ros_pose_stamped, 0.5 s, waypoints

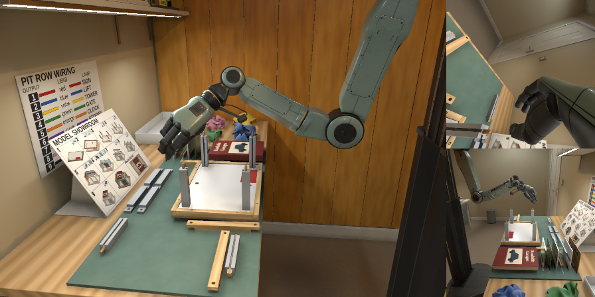R 646 90 250, 62 -7 -78, 25 96 11, 36, tips 20 28 149, 31 83 150, 8 84 150, -13 48 79. Base. Camera 329 914 581, 19 -92 -36, -98 -19 -3
pose: {position: {x: 0.6462, y: 0.0900, z: 0.2501}, orientation: {x: 0.137, y: 0.934, z: 0.011, w: 0.330}}
gripper: {position: 0.0362}
thumb: {thumb_x: 0.0196, thumb_y: 0.0282, thumb_z: 0.1487}
index: {index_x: 0.0309, index_y: 0.0834, index_z: 0.1500}
middle: {middle_x: 0.0085, middle_y: 0.0835, middle_z: 0.1496}
ring: {ring_x: -0.0132, ring_y: 0.0481, ring_z: 0.0795}
base: {forward: 0.0000, left: 0.0000, turn_left: 0.000}

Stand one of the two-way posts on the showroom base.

pose: {position: {x: 0.7032, y: 0.1327, z: 0.2505}, orientation: {x: 0.356, y: 0.921, z: -0.030, w: 0.156}}
gripper: {position: 0.0365}
thumb: {thumb_x: 0.0198, thumb_y: 0.0277, thumb_z: 0.1486}
middle: {middle_x: 0.0084, middle_y: 0.0832, middle_z: 0.1495}
ring: {ring_x: -0.0132, ring_y: 0.0481, ring_z: 0.0796}
